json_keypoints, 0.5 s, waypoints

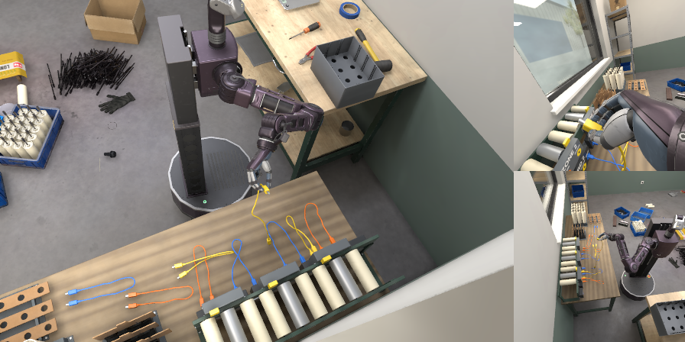R 67 -608 1198, 14 -81 -56, -99 -17 0, 10, tips 13 27 104, 20 50 105, 4 50 105, -9 35 47, -18 35 43. Base. Camera -171 -1081 2232, 19 45 -87, 96 -26 8
{"arm": {"points": [50.0, -510.1, 1266.0, 81.6, -605.2, 1198.5, 52.3, -610.4, 1198.5], "thumb": [12.7, 27.5, 103.9], "index": [19.9, 50.1, 104.8], "middle": [4.4, 49.6, 104.9], "ring": [-8.7, 35.1, 47.3], "little": [-18.1, 34.5, 42.8]}, "base": [0.0, 0.0, 0.000]}

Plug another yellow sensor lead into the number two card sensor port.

{"arm": {"points": [50.2, -508.3, 1280.1, 77.4, -606.8, 1216.4, 57.7, -610.2, 1216.4], "thumb": [13.9, 45.3, 97.0], "index": [18.5, 41.4, 101.8], "middle": [4.3, 39.8, 100.0], "ring": [-8.8, 35.3, 47.1], "little": [-17.5, 33.8, 43.4]}, "base": [-0.1, 0.0, 0.000]}
